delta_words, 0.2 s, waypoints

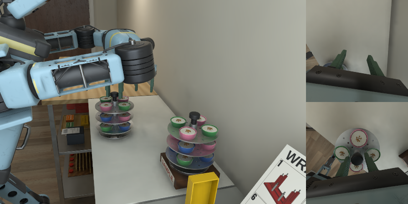R -142 334 894, 0 100 1, 96 1 -28, 44. L -27 367 1080, 0 100 0, 99 0 -14, 63. Camera 507, 2 37 93, 100 -5 0

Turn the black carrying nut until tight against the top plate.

R close 40 L right 0
